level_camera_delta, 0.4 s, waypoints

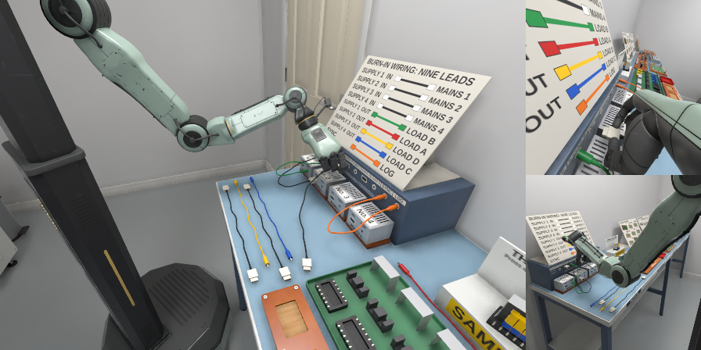R 224 434 719, 34 94 10, 28 0 -96, 7, tips 19 38 128, 25 74 132, 8 54 76, -14 51 68. Base. Camera 547, -2 53 85, 100 4 0

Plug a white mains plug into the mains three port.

R513508460499508500493t503523488i504477485m500500500r500500500 B500500500
